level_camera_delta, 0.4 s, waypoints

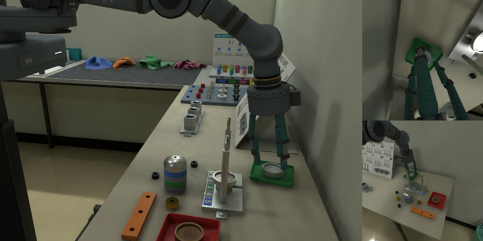R 245 376 711, 18 98 -2, -62 10 -78, 66. Base. Camera 429, 0 36 93, 100 -1 0

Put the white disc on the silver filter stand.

R500503504500501500500 B500500500
